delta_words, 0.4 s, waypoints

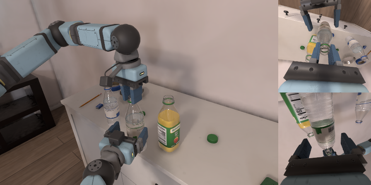R -61 378 452, 40 0 92, -92 0 40, 88. L -45 275 490, -1 100 0, -74 0 67, 26. Camera 538, -4 47 88, 100 9 0

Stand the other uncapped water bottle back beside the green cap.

R right 0 L right 27 up 2 away 93 ccw 25 close 4
